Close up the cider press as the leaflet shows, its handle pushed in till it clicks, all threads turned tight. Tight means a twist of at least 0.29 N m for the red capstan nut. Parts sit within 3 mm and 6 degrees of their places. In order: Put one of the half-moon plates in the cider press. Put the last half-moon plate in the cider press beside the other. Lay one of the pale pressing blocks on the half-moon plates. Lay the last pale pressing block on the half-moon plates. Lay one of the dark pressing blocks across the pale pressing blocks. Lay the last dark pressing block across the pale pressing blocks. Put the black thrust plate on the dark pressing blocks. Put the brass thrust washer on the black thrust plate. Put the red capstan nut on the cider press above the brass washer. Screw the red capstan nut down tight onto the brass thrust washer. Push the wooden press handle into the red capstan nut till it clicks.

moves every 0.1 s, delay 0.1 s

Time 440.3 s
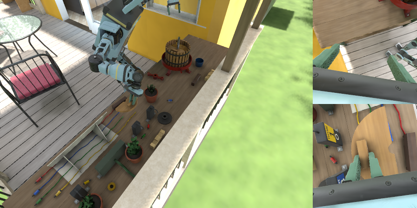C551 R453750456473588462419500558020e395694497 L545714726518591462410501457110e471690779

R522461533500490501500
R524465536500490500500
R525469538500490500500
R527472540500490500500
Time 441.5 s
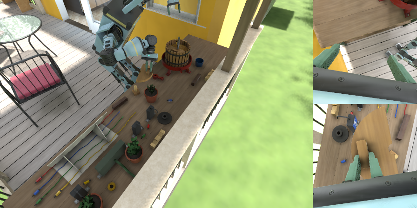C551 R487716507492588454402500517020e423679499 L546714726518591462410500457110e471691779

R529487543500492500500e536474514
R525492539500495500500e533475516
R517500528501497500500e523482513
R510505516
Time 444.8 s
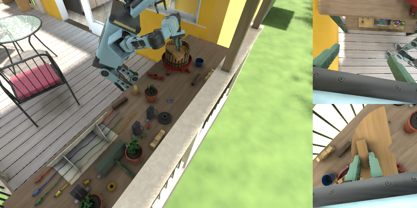C551 R545705560519588457409500459020e499657515 L513714739530591471430501429110e425690763

R512483551500488500500
R512483551500488500500
R512484552500487500500
R513486553500487500500
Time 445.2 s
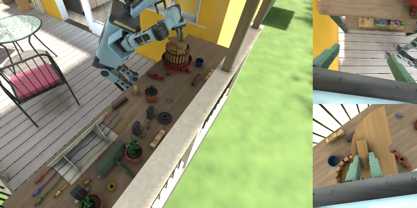C551 R550697582527588461418500443020e505653533 L513714739530591471430501429110e425690763

R513490553500488500500e505496546
R512494553500488500500e503498547
R512502552500488500500e503504545
R512512550500488500500e503509542
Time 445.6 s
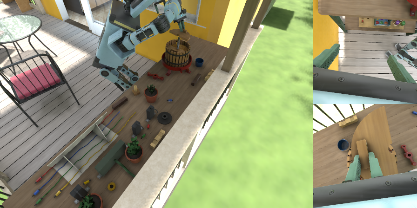C551 R556693609534588468431499427020e508652558 L513714739530591471430501429110e425690763

R510525540500490500500
R507535528501493499500
R504533513
R501523503500499500500
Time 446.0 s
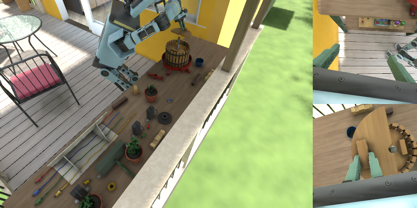C551 R560702624538588472441500419020e510657568 L513714739530591471430501429110e425690763

R500511500
hold
R499500500
hold
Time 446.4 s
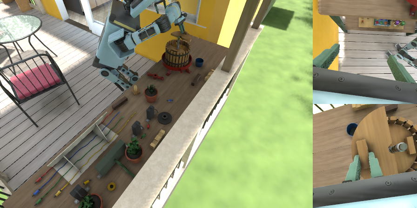C551 R560709625538588473442500419020e511660568 L513714739530591471430501429110e425690763

R500501499
R497508496
R494517494
R494522492500500499500
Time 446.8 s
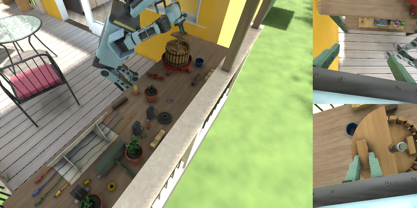C551 R559712624538588473442500419020e512662566 L513714739530591471430501429110e425690763

R495524493
R497523495
R498523498
R499520500
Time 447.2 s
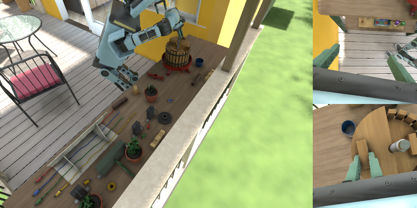C551 R557722621539588473442500419020e514666563 L513714739530591471430501429110e425690763

R501518501
R501517502
R500517501
R500515500500499500500
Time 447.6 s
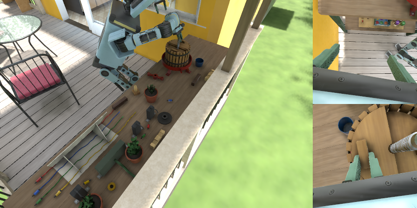C551 R557730621539588473442500419020e515669564 L513714739530591471430501429110e425690763

R500512500
R499508500
R499505500500500500511
hold
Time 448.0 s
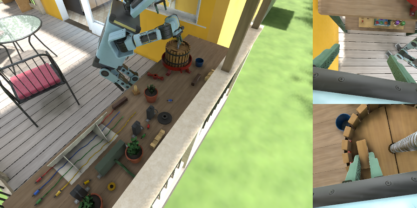C551 R557736621539588473443500418020e516672563 L513714739530591471430501429110e425690763

hold
hold
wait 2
R498491501
R496480503
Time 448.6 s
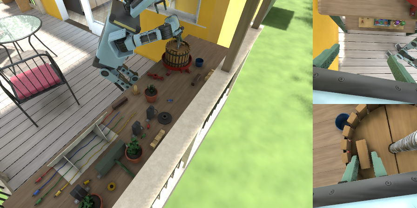C551 R557736621539588473442500418031e516672563 L513714739530591471430501429110e425690763

R493471505
R492465504500501500500
R491458501500503500500e491475502
R492452496500505500510
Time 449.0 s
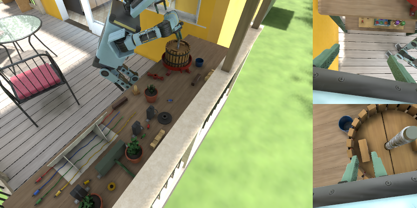C551 R554724623539588473442500419031e514667564 L513714739530591471430501429110e425690763

R495452486499506500500
R500458473499507500500
R507473460500507500500
R512488451500507499500
